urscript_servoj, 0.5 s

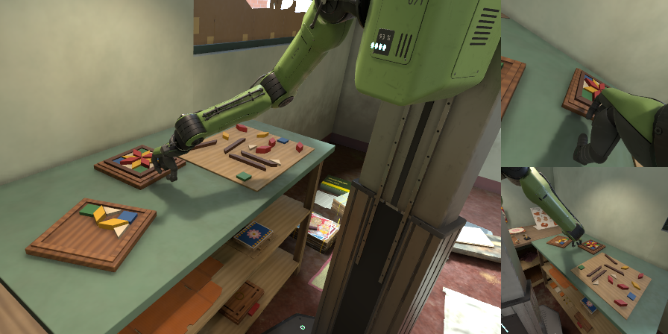R joints -15 41 90 -70 89, 339 -514 49, 0 -3 -100, 23 -97 3, 18, tips 17 24 106, 17 70 107, 6 44 74, -10 40 66. Torso joints 870. Base. Camera 646 334 572, -53 -71 -47, -82 56 9
servoj([-0.2639, 0.7085, 1.5724, -1.2256, 1.5588])
rq_move(207)
set_thumb([0.017, 0.024, 0.106])
set_index([0.017, 0.070, 0.107])
set_middle([0.006, 0.044, 0.074])
set_ring([-0.010, 0.040, 0.066])
set_torso([0.870])
set_base([0.000, 0.000, 0.0000])

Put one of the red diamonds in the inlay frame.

servoj([-0.2657, 0.7100, 1.5722, -1.2235, 1.5597])
set_middle([0.006, 0.043, 0.073])
set_ring([-0.010, 0.040, 0.065])
set_base([0.000, 0.000, -0.1124])
